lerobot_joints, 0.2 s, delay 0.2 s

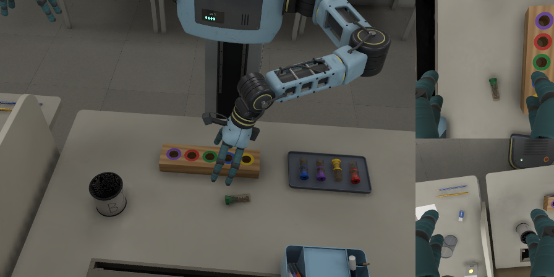R joints 22 134 -14 96 -49 98 85, 324 -489 428, 0 0 -100, 0 100 0, 112, tips 19 -66 131, 19 66 131, -19 66 131, -19 -66 131. L joints 92 35 -93 93 92 -69 64, 535 65 200, 17 -28 -95, -98 -13 -14, 112, tips 19 66 131, 19 -66 131, -19 -66 131, -19 66 131. Torso joints 670. Base. Camera 1200 158 1052, -64 -13 -75, -20 98 0
{"right_j1.pos": 22.1, "right_j2.pos": 133.6, "right_j3.pos": -14.0, "right_j4.pos": 95.8, "right_j5.pos": -48.5, "right_j6.pos": 97.9, "right_j7.pos": 84.7, "right_grip.pos": 100, "right_thumb_x.pos": 18.6, "right_thumb_y.pos": -65.9, "right_thumb_z.pos": 131.2, "right_index_x.pos": 18.6, "right_index_y.pos": 65.7, "right_index_z.pos": 131.2, "right_middle_x.pos": -18.6, "right_middle_y.pos": 65.7, "right_middle_z.pos": 131.2, "right_ring_x.pos": -18.6, "right_ring_y.pos": -65.7, "right_ring_z.pos": 131.2, "left_j1.pos": 92.3, "left_j2.pos": 34.9, "left_j3.pos": -92.7, "left_j4.pos": 93.0, "left_j5.pos": 92.0, "left_j6.pos": -69.4, "left_j7.pos": 64.1, "left_grip.pos": 100, "left_thumb_x.pos": 18.6, "left_thumb_y.pos": 66.1, "left_thumb_z.pos": 131.1, "left_index_x.pos": 18.6, "left_index_y.pos": -66.1, "left_index_z.pos": 131.1, "left_middle_x.pos": -18.6, "left_middle_y.pos": -66.1, "left_middle_z.pos": 131.1, "left_ring_x.pos": -18.6, "left_ring_y.pos": 66.1, "left_ring_z.pos": 131.0, "t1.pos": 669.7, "forward.pos": 0.0, "left.pos": 0.0, "turn_left.pos": 0.0}

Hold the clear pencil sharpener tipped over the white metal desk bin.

{"right_j1.pos": 22.1, "right_j2.pos": 133.6, "right_j3.pos": -13.9, "right_j4.pos": 95.7, "right_j5.pos": -48.5, "right_j6.pos": 98.0, "right_j7.pos": 84.7, "right_grip.pos": 100, "right_thumb_x.pos": 18.6, "right_thumb_y.pos": -65.8, "right_thumb_z.pos": 131.2, "right_index_x.pos": 18.6, "right_index_y.pos": 65.7, "right_index_z.pos": 131.2, "right_middle_x.pos": -18.6, "right_middle_y.pos": 65.7, "right_middle_z.pos": 131.2, "right_ring_x.pos": -18.6, "right_ring_y.pos": -65.7, "right_ring_z.pos": 131.2, "left_j1.pos": 92.9, "left_j2.pos": 33.7, "left_j3.pos": -94.8, "left_j4.pos": 90.5, "left_j5.pos": 92.3, "left_j6.pos": -86.1, "left_j7.pos": 69.6, "left_grip.pos": 100, "left_thumb_x.pos": 18.6, "left_thumb_y.pos": 66.1, "left_thumb_z.pos": 131.0, "left_index_x.pos": 18.6, "left_index_y.pos": -66.1, "left_index_z.pos": 131.1, "left_middle_x.pos": -18.6, "left_middle_y.pos": -66.1, "left_middle_z.pos": 131.0, "left_ring_x.pos": -18.6, "left_ring_y.pos": 66.1, "left_ring_z.pos": 131.0, "t1.pos": 669.1, "forward.pos": -0.2, "left.pos": 0.1, "turn_left.pos": 0.0}
